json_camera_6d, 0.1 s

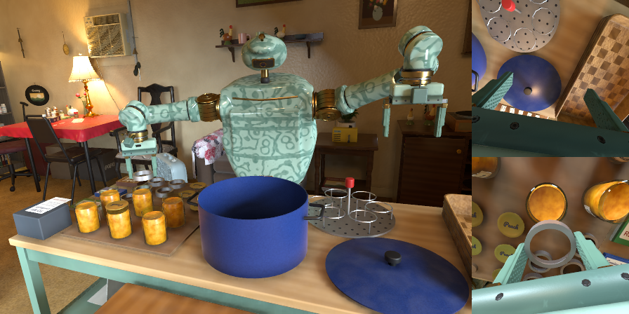R -323 58 1148, 5 96 28, -99 9 -14, 70. L 448 -65 843, 5 96 28, 97 2 -24, 110. Base. Camera 1282, -5 -96 -28
{"right": {"position": [-0.323, 0.058, 1.148], "rotation": [0.162, 0.266, -0.950, -0.986, 0.093, -0.142], "gripper": 0.070}, "left": {"position": [0.448, -0.065, 0.843], "rotation": [0.231, -0.286, 0.930, 0.972, 0.017, -0.236], "gripper": 0.110}, "base": [0.000, 0.000, 0.000]}

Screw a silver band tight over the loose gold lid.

{"right": {"position": [-0.333, 0.069, 1.090], "rotation": [0.170, 0.271, -0.948, -0.984, 0.097, -0.148], "gripper": 0.058}, "left": {"position": [0.448, -0.064, 0.843], "rotation": [0.231, -0.287, 0.930, 0.972, 0.018, -0.236], "gripper": 0.110}, "base": [0.000, 0.000, 0.000]}
